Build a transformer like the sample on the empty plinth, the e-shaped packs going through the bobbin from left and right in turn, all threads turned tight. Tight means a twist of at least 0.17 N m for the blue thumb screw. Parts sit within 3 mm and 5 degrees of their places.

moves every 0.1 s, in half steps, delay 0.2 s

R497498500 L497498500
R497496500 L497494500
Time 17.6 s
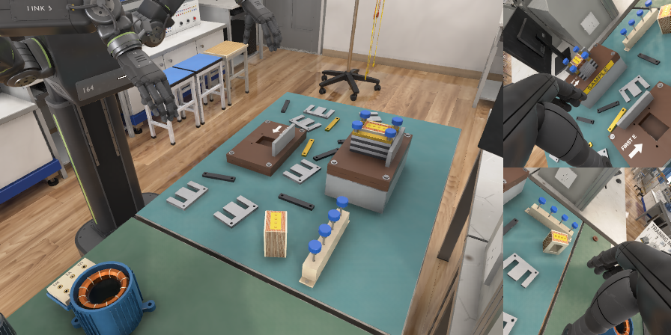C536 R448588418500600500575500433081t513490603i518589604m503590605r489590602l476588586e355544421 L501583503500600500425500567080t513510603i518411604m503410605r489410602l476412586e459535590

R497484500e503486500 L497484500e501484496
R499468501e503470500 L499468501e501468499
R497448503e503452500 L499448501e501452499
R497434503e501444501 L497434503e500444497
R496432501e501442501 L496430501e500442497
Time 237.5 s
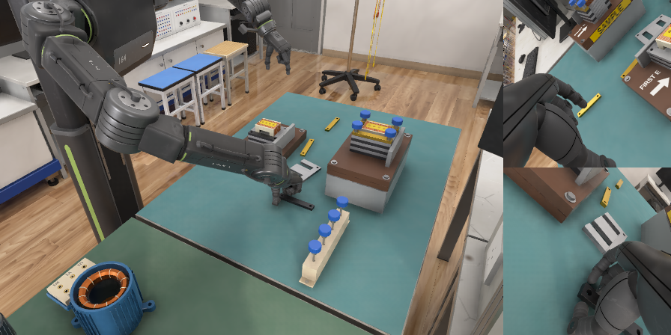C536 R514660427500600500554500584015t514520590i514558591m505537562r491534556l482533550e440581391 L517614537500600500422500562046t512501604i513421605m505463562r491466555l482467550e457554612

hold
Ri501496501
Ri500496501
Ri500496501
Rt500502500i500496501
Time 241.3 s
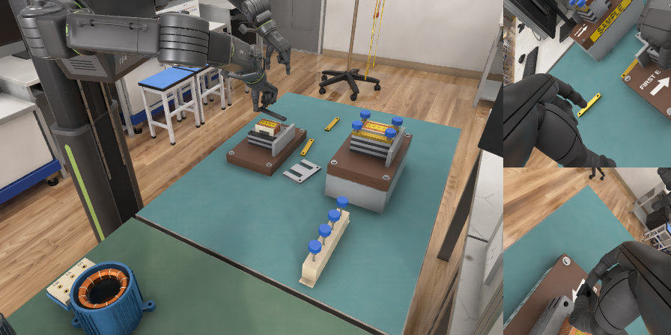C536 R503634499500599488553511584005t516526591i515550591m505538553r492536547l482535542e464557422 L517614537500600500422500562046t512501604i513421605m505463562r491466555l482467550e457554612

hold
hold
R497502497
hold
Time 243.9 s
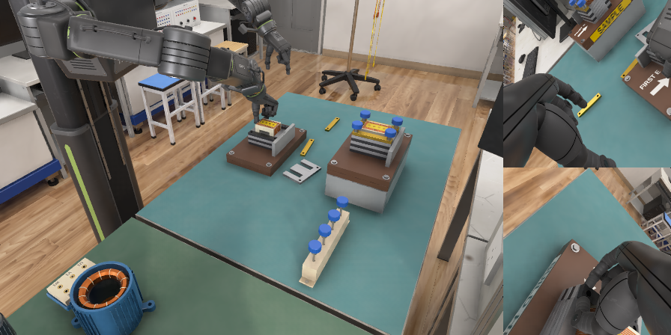C536 R503643497499599487558511581005t514526591i515551592m505538553r492536547l482535542e464563422 L517614537500600500422500562046t512501604i513421605m505463562r491466555l482467550e458554612

Rt500497500i500503500
Rt500495500i500506500m500499503r500500502l500499503
Rt500497500i499505500m500500505r500499503l500499502
Rt500499500m500500505r500498506l501498505
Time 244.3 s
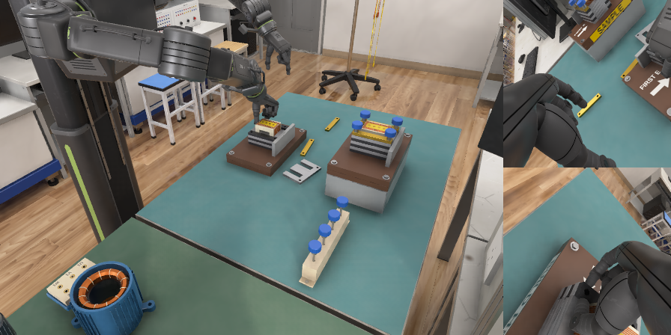C536 R503643496499599487559511580009t514523591i515553592m505538553r492536547l482535542e464563422 L517614536500600500422500562046t512501604i513421605m505463562r491466555l482467550e458554612

Rm500500505l500499502
Rm500499504r500500503l501498503
Rr500500502l501499502
Rm500500502
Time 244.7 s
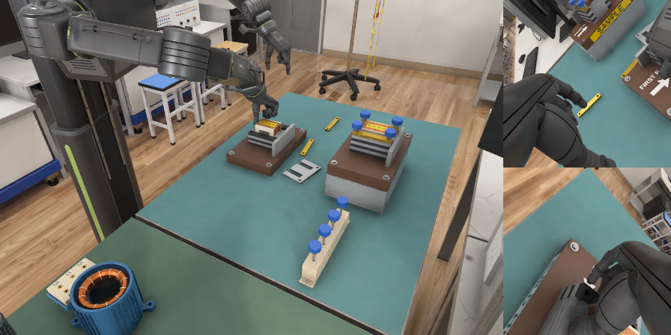C536 R503643497499599487558511580014t514521591i514558592m505537559r492534552l482533547e464563422 L517614537500600500422500562046t512501604i513421605m505463562r491466555l482467550e457554612

Rr500500502l500500501
Rl500500501
hold
R497494500
R496488501l500501501
R496480501
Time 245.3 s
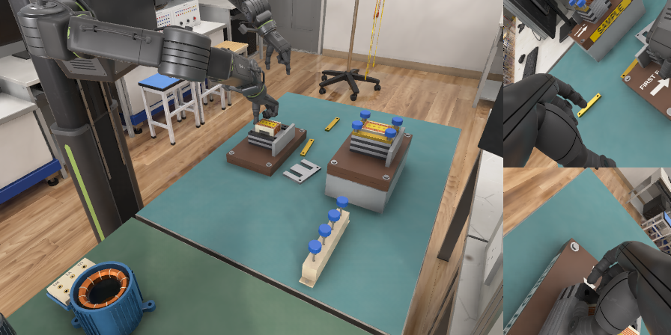C536 R503643497499599487558511580014t514521591i514558592m505537562r492534555l482532549e464563422 L517614537500600500422500562046t512501604i513421605m505463562r491466555l482467550e457554612

R494474503500498500500
R493464504500494500500
R491454506500490500500
R491452506500488500500
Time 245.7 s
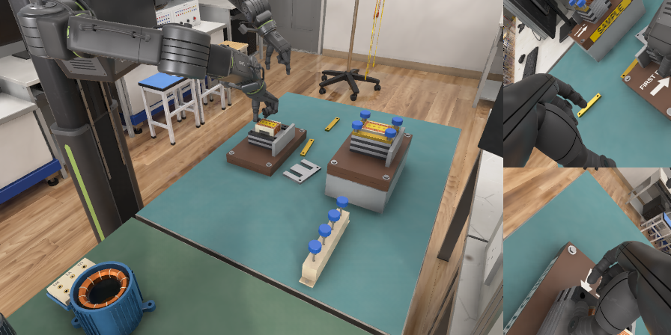C536 R503640497499599487558511581014t514521591i514558592m505537562r492534555l482533550e464562421 L517614537500600500422500562046t512501604i513421605m505463562r491466555l482467550e457554612

R491458506500488500500e501466499
R493470504
hold
hold
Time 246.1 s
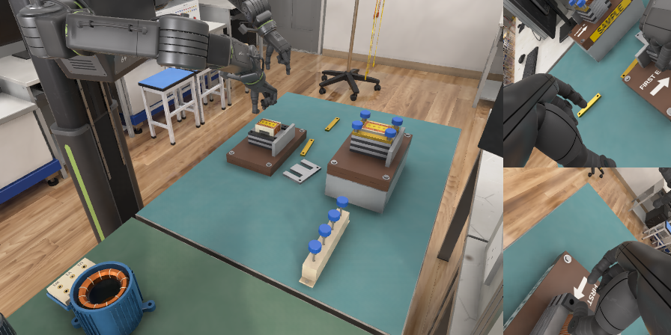C536 R502633498500599487553511584014t514521591i514558592m505537562r492534555l482533550e464557421 L517614537500600500422500562046t512501604i513421605m505463562r491466555l482467550e457554612

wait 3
Rt501498503i500503504
Rt501490510i498512511
Rt501479513i498524512
Rt501473509i500523507
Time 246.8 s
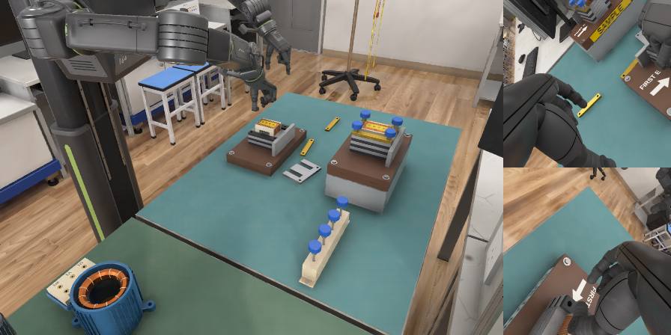C536 R502632498500599487552511585015t514520591i514559593m505537562r492534555l482533550e464555421 L517614537500600500422500562046t512501604i513421605m505463562r491466555l482467550e457554612

Rt500480503i501517501
Rt498490499
Rt498496499
hold
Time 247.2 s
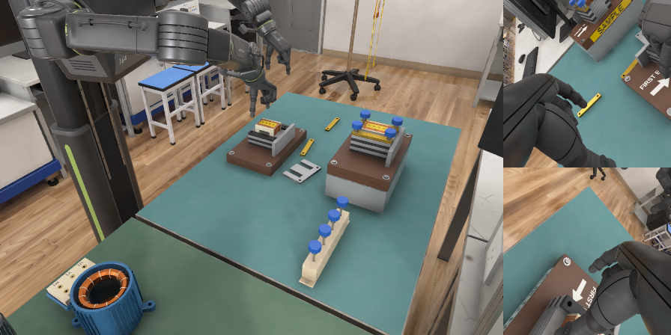C536 R502632498500599487552511585055t515493604i513586604m505537562r492534555l482533550e464555421 L517614537500600500422500562046t512501604i513421605m505463562r491466555l482467550e457554612

R499498496t499506501i500498501
R504498487503502500500t500509501i500496501
R511496472504504501500t500506501i500496501
R527494445507508504500t500503500i500496501
R540492418510512504500t500502500i500496501
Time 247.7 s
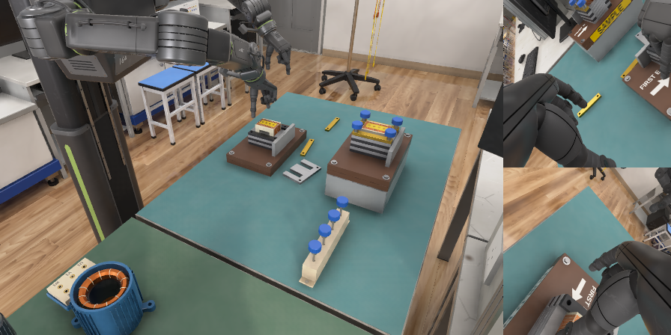C536 R502632498500599487552511585052t513497605i513586605m505537562r492534555l482533550e464555421 L517614537500600500422500562046t512501604i513421605m505463562r491466555l482467550e457554612

R550492403513514507500t500513501i500486502m500500498r500500499l500500499
R550494400513514507500t500501500i500497500m499500500r499500500l500499500
R544498411511512506500t500510501i500491501m500500499r500500499l500500499
R537506427510510504500t500494499i500504499m500500501r500500501l500500501
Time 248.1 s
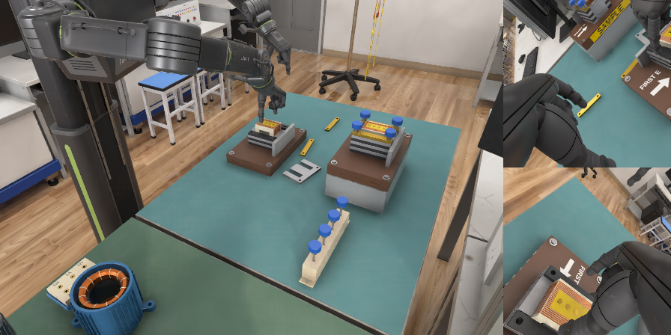C536 R509631486496600493557508582040t513504605i513576607m505537561r492534555l482533550e461556413 L517614536500600500422500562046t512501604i513421605m505463562r491466555l482467550e457554612

R537524427510510504500
R543542415510512504500
R552562396514516506500
R559574383514518506500l500500499e476580487
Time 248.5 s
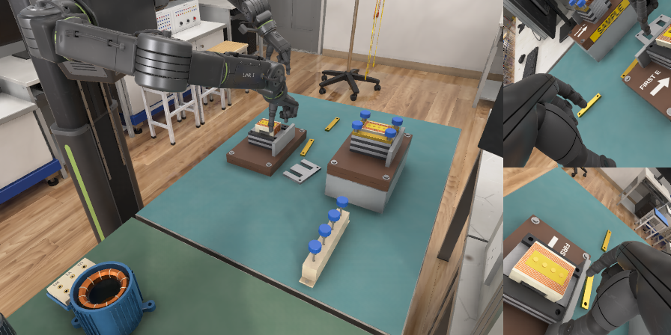C536 R515632474493600499562505579044t513501605i513578606m505537562r492534556l482533551e457560405 L517614537500600500422500562046t512501604i513421605m505463562r491466555l482467550e457554612

R556578389516518504500e482582501
R547574406513514504500
R532562435510510501500
R517548461
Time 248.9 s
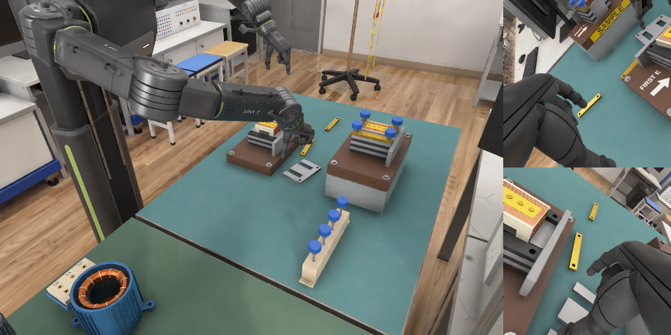C536 R524643457490599508568501573047t513499604i513579606m505537562r492534556l482533550e453572403 L517614536500600500422500562046t512501604i513421605m505463562r491466555l482467550e457554612

R506530480
hold
hold
R497500500
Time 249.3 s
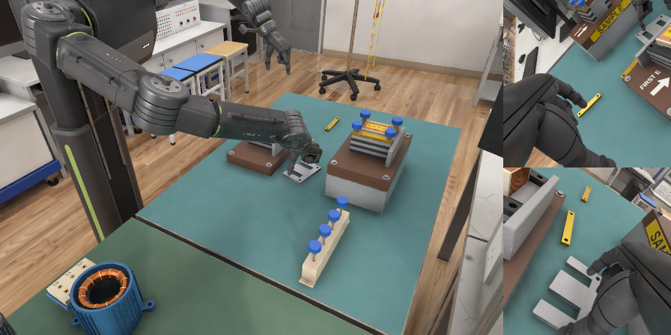C536 R528651450489599511571499571047t513499604i513579606m505537562r492534556l482533550e452580405 L517614537500600500422500562046t512501604i513421605m505463562r491466555l482467550e457554612

hold
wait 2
R497504500
R496512501499500501500
R497522503
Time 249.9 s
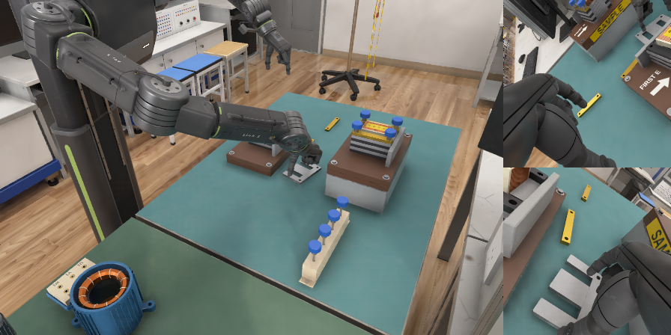C536 R528652450490599511571499571047t513499604i513579606m505537562r492534556l482533550e452581406 L517614537500600500422500562046t512501604i513421605m505463562r491466555l482467550e457554612

R496526501
R497526500
R497522500
R497514500
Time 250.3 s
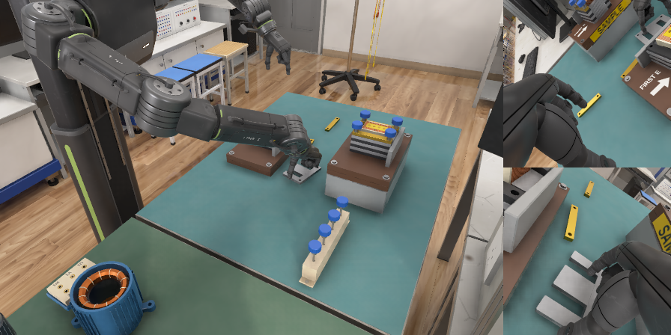C536 R528655451489599511571500571047t513499604i513579606m505537562r492534556l482533550e452583407 L517614537500600500422500562046t512501604i513421605m505463562r491466555l482467550e457554612

hold
hold
hold
Rt499504500i499498499
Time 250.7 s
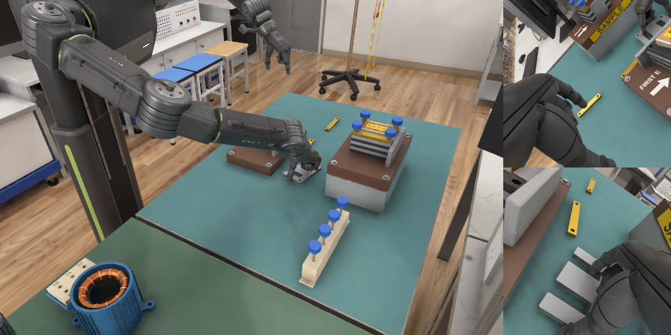C536 R528657451489599511571500571047t513499604i513579606m505537562r492534556l482533550e452584409 L517614537500600500422500562046t512501604i513421605m505463562r491466555l482467550e457554612

Rt499506500i499496499
Ri500495500
Rt500507500i500493500
Ri500493500
Rt500501500
Rt500515500i501486500m500500499r500500499
Rt501529497i502473497m500500497r500500497l501500498
Rt503541493i504463492
Rm500500497l501500498
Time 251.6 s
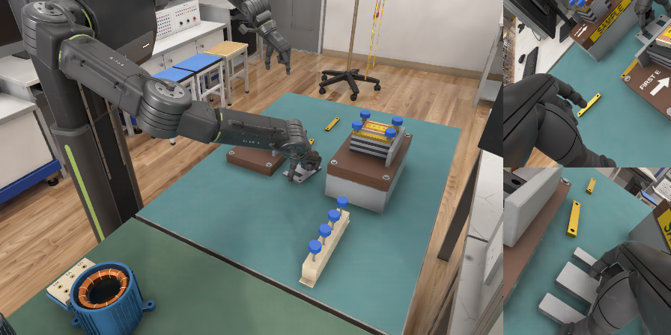C536 R528657451489599511571500571041t513502604i512574605m505537562r492534555l482533550e452585409 L517614537500600500422500562046t512501604i513421605m505463562r491466555l482467550e457554612

Rt503540492i504462491m500500497r500500498l501500498
R496496499r500500498
R496488499m500500497r500500498l500500498
R497478497
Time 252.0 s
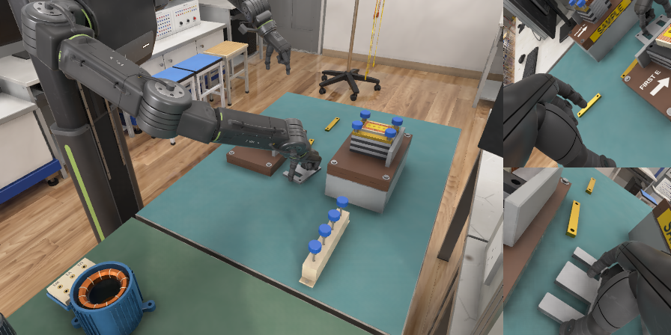C536 R528657451489599511571500571039t513503604i513573605m505537558r492534552l483533547e452584409 L517614537500600500422500562046t512501604i513421605m505463562r491466555l482467550e457554612

R497466500500502500500m500500498r500500498l500500498
R491454503500508500500m500500498r500500498
R483442508500514500500e496448462
R470424513500528500500m500501498r500501498l500501499e496420448
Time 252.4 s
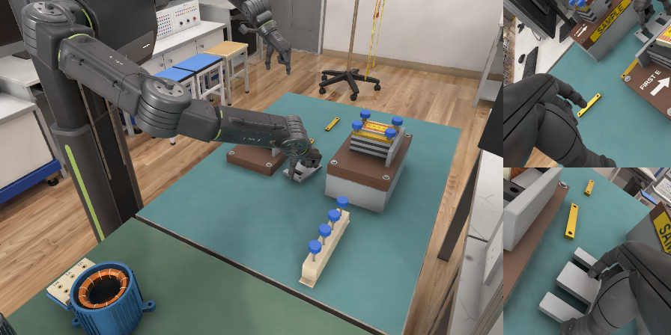C536 R528654451489599510571501570039t513504605i512574605m505537555r492534550l482533545e452583407 L517614536500600500422500562046t512501604i513421605m505463562r491466555l482467550e457554612

R459412518500538500500e492392443
R450410521503544500500e492378452
R448418521503542500500
R453440518503536500500t502539491r499501499l500501499
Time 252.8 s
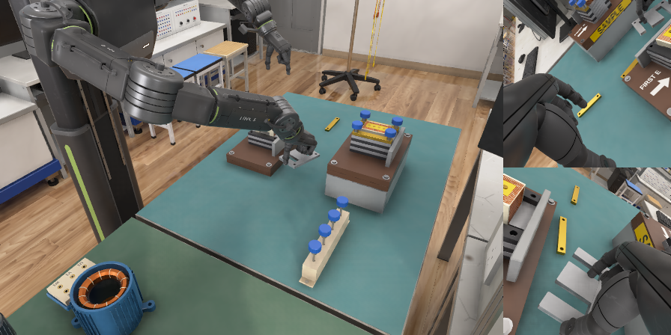C536 R525645453490599511579501561039t513504605i512574605m505538553r492535548l482534544e451572400 L517614536500600500422500562046t512501604i513421605m505463562r491466555l482467550e457554612

R459460515501532501500e497446489
R457476520501536501500
R450484524501544501500
R440486528501554501500
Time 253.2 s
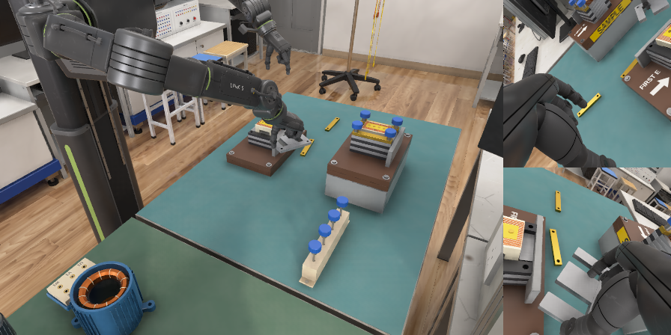C536 R517634456493599513591501541039t513504605i512574605m505538553r491535547l482535543e450557395 L517614537500600500422500562046t512501604i513421605m505463562r491466555l482467550e457553612

R433488532501564499500
R432486534501568499500
R432488534501568496500
R438488531500562497500e515532524
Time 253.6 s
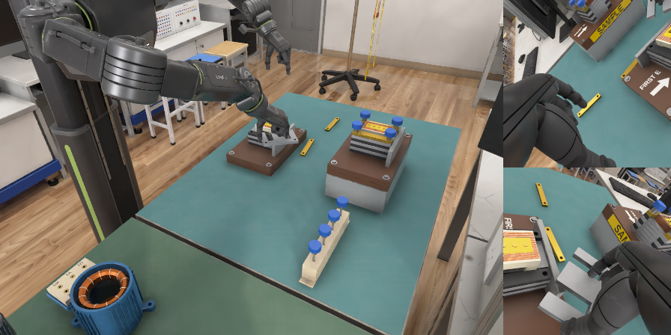C536 R509633460495599514598502518039t513504605i512574605m505538553r491535547l482535543e448559392 L517614536500600500422500562046t512501604i513421605m505463562r491466555l482467550e457554612

R443494528501554499500e521520530
R446500525500552500500e531506540
R448508527500550500500e539494551
R449514525500548500500e546480564
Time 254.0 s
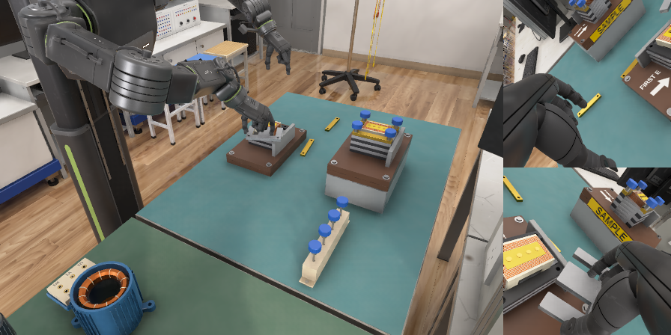C536 R500631465502599515599500483039t512504605i512574605m505538553r491535547l482535543e449565394 L517614537500600500422500562046t512501604i513421605m505463562r491466555l482467550e457554612

R456516527500542500500e552456575
R472520522499534501500e549452578
R487520521499526501500e541462572
R501520516499518501500e529476558
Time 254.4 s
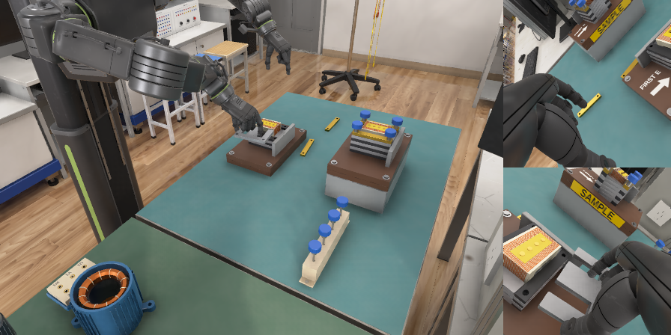C536 R492633470507599515590500456039t513504605i512574605m505538553r491535547l482535543e455563403 L517614537500600500422500562046t512501604i513421605m505463562r491466555l482467550e457554612

R508516514e521484547
R508510509
hold
hold
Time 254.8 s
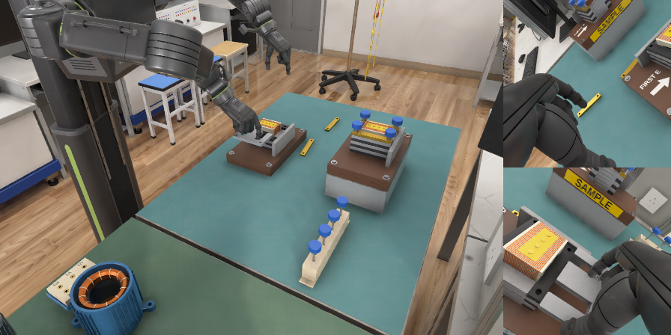C536 R492637473508599514585501448039t513504605i512574605m505538553r491535547l482535543e461558413 L517614537500600500422500562046t512501604i513421605m505463562r491466555l482467550e457554612

hold
R497496500499500499500
Rt501538491r500501499
hold
R499498499
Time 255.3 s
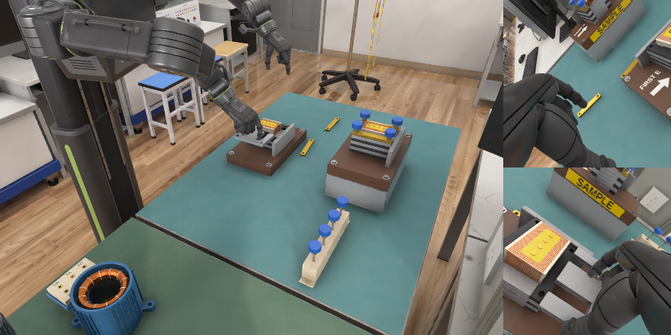C536 R493637473508599514585501447039t513504605i512574605m505538553r491535547l482535543e461557414 L517614536500600500422500562046t512501604i513421605m505463562r491466555l482467550e457554612

R500500497
R504502496501500499500
R506504494503500497500
R507506496506498497500
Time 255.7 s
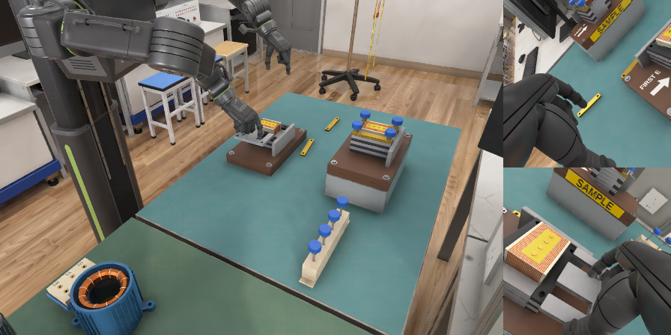C536 R493637473508599513585500447039t511504604i512574605m505538553r491536547l482535543e462557415 L517614537500600500422500562046t512501604i513421605m505463562r491466555l482467550e457554612

R509506494506498497500
R507506499504498496500t505538492
R508504503503500497500
R507502507
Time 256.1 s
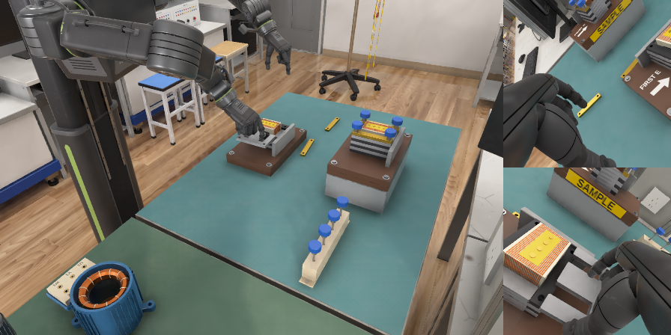C536 R494639473509598515585501448039t510504604i512574605m505538553r491536547l482535543e461558413 L517614537500600500422500562046t512501604i513421605m505463562r491466555l482467550e457554612

R504500510
R504498510
R506498511
R506496511497500500500
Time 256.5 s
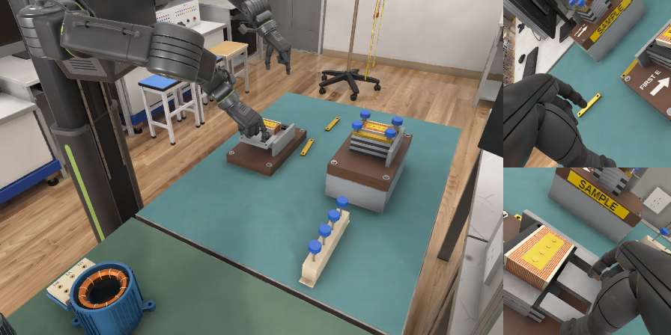C536 R496640474510598517585500448039t512504604i512574605m505538553r491536547l482535543e461559414 L517614537500600500422500562046t512501604i513421605m505463562r491466555l482467550e457554612

R504496510
hold
R501496504
hold
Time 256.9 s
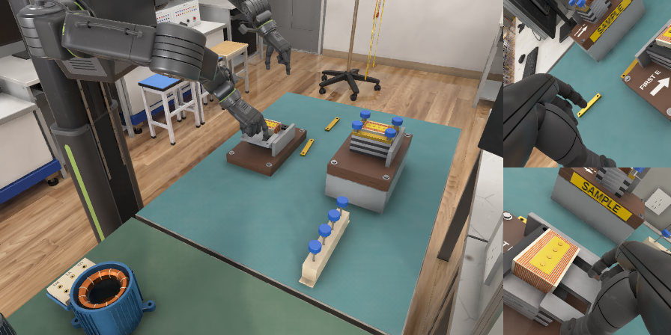C536 R497640476509598516585500448039t512504604i512574605m505538553r491536547l482535543e462560416 L517614536500600500422500562046t512501604i513421605m505463562r491466555l482467550e457554612

hold
R497498500500500500500
hold
hold
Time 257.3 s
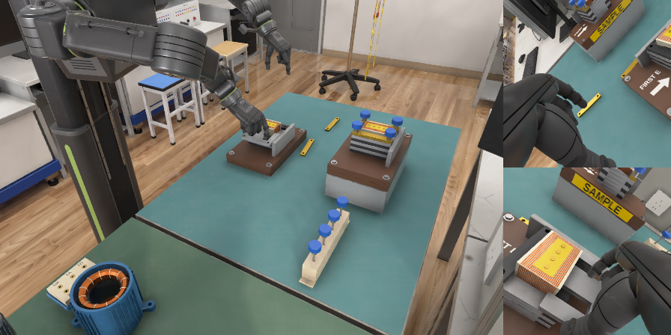C536 R497639476509598515585500448039t512504604i512574605m505538553r491536547l482535543e462560417 L517614537500600500422500562046t512501604i513421605m505463562r491466555l482467550e457554612

R500496503499500501500
R503496509
R507496513
R507498516e507500521
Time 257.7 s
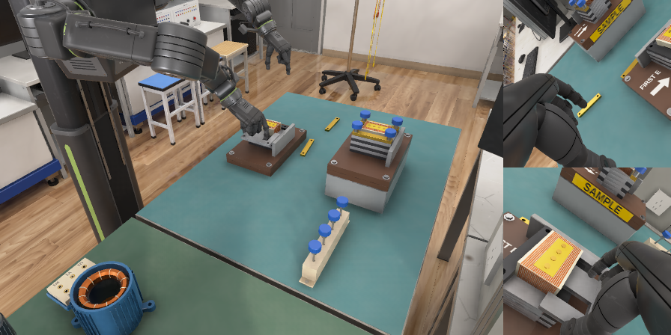C536 R497639477509598515585500448039t512504604i512574605m505538553r491536547l482535543e462560417 L517614536500600500422500562046t512501604i513421605m505463562r491466555l482467550e457554612

R508498514e507498521
R506498511
hold
R500498503t502538491i505461490
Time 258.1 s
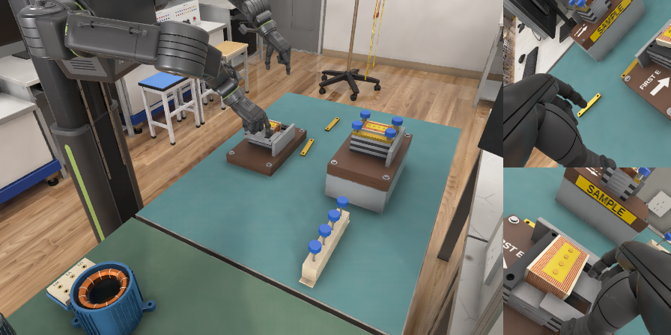C536 R499639479508599515585500448039t512504604i512574605m505538553r491536547l482535543e463560420 L517614537500600500422500562046t512501604i513421605m505463562r491466555l482467550e457554612

hold
hold
hold
R499500499t501528496i502471495
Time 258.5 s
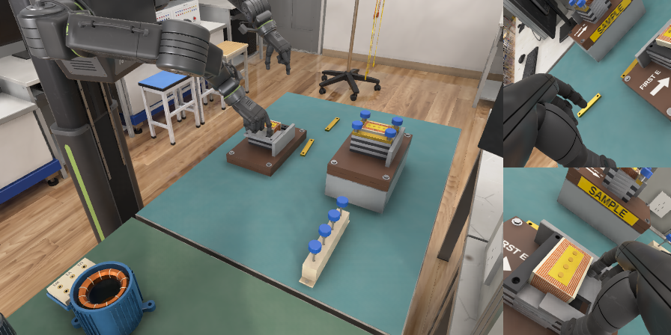C536 R499639480508599515585501448039t512504604i513574605m505538553r491536547l482535543e464559421 L517614537500600500422500562046t512501604i513421605m505463562r491466555l482467550e457554612

Rt500508500i500491500
Rt500499500i500501500
Rt500499500i500501500
Rt500499500i500502500
Rt500499500i500502500
Rt500495500i500506500m500499502r500500501l500500501
Rt500496500m500500505r500499503l500499503
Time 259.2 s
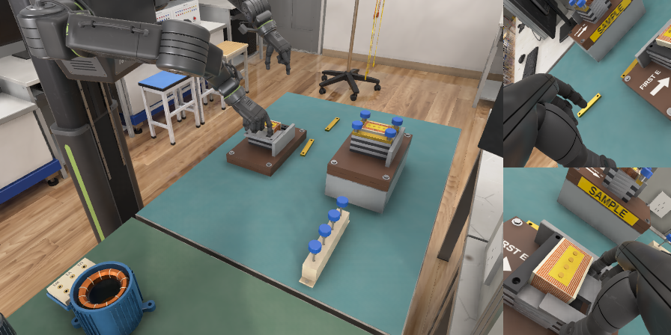C536 R499640480509599515585500448044t512501604i513577605m505538553r491536547l482535543e464560421 L517614537500600500422500562046t512501604i513421605m505463562r491466555l482467550e457554612

Rt501499500i500503500m500500505r500497504l500498505
Ri499500500m500500505r500498505l500499503
R499496499i499499500m500500504r500499503
R497490497t500501500m500499504l501500501
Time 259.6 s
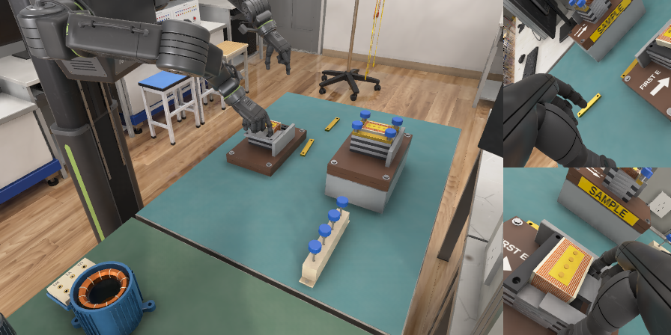C536 R499640480508599515585500448049t512498604i513581605m505537557r491534550l482533546e464560421 L517614537500600500422500562046t512501604i513421605m505463562r491466555l482467550e457554612

R496482496500502500500r500500502
R494478491l500500501
R492478486r500500502l500500501
R489484469r500500502l500500501
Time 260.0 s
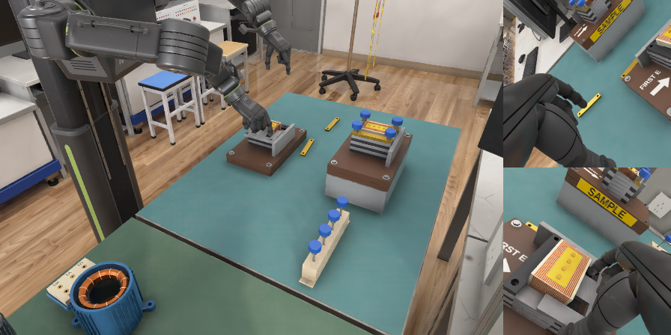C536 R499638480509599515585500448047t513499604i512580605m505536562r492534553l482533548e464559420 L517614537500600500422500562046t512501604i513421605m505463562r491466555l482467550e457554612

R485490453l500500501
R482498445l500500501e483484455
R482506445
R483518457l501500501
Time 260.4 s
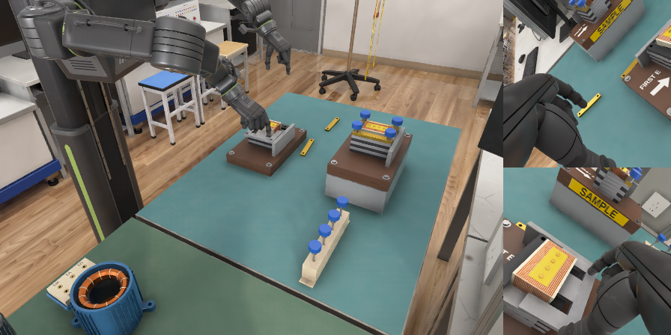C536 R498636475509599515585500447047t513499604i512580605m505536562r492534555l482533549e462557416 L517614537500600500422500562046t512501604i513421605m505463562r491466555l482467550e457554612

R487528473
R493528490
R500522500
R504510510
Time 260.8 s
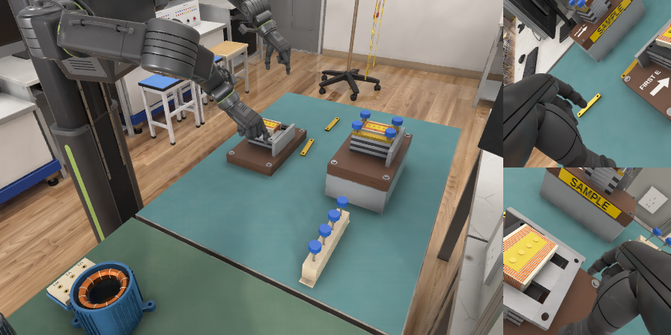C536 R496639469509599515585500447047t513499604i512580605m505536562r492534556l482533550e460557411 L517614536500600500422500562046t512501604i513421605m505463562r491466555l482467550e457554612

R508504517
R510500521
R511500523
R511500523
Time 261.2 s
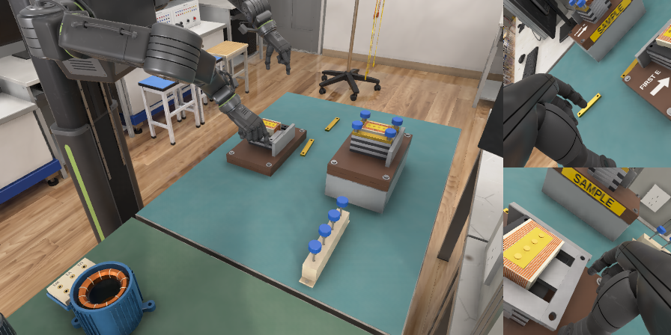C536 R497641470508599515585501447047t513499604i512580605m505536562r492534556l482533550e460559412 L517614537500600500422500562046t512501604i513421605m505463562r491466555l482467550e457554612

R513498521
R510498518i501499500
R508498514
R506498511t501500501e506496514
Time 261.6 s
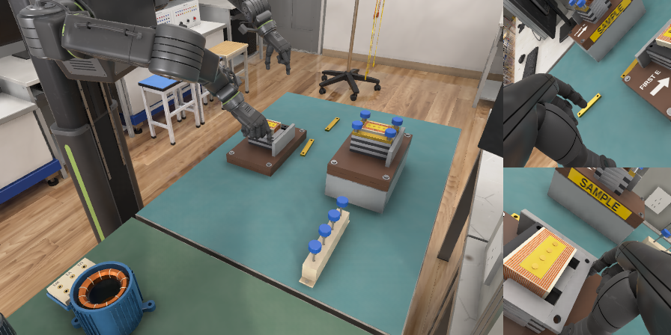C536 R499641474508599514585501447047t512499604i512580605m505536562r492534556l482533550e462560415 L517614537500600500422500562046t512501604i513421605m505463562r491466555l482467550e457554612

hold
hold
hold
R494496491t500500499
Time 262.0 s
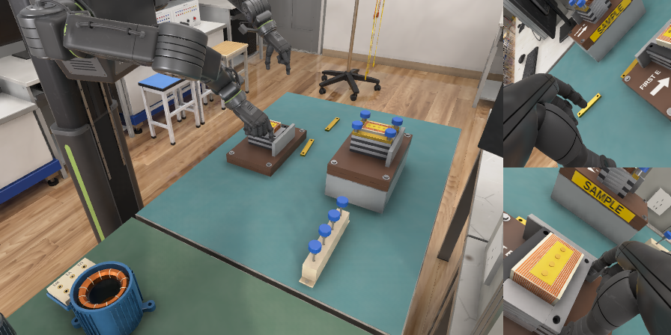C536 R500641476508599515585501447047t512499605i513579605m505536562r492534556l482533550e462560417 L517614536500600500422500562046t512501604i513421605m505463562r491466555l482467550e457554612

R489492486
R485480482
R480466483
R476442484e490458476 Le503500500
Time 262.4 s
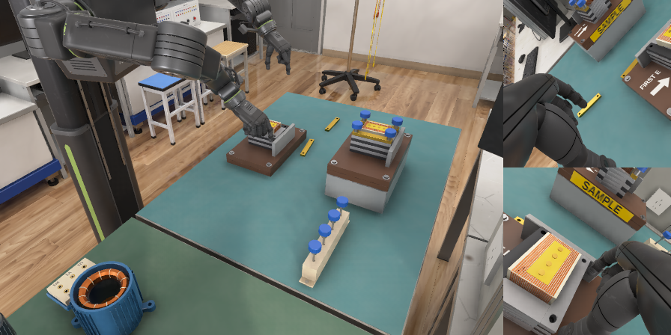C536 R499640475509599515585500447046t512499604i513579605m505536562r492534556l482533550e462559417 L517614537500600500422500562046t512501604i513421605m505463562r491466555l482467550e457554612

R475426486e492436483
R477428489e493424490
R482444490e494436497
R489466494500500500500
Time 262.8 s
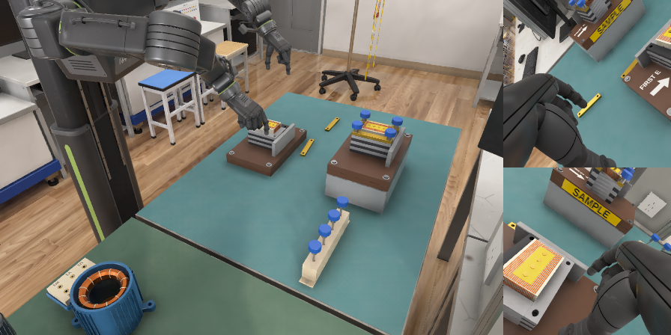C536 R496632472509598515585500447046t512499604i513579605m505536562r492534556l482533550e461554413 L517614536500600500422500562046t512501604i513421605m505463562r491466555l482467550e457554612

R493484496
hold
hold
hold
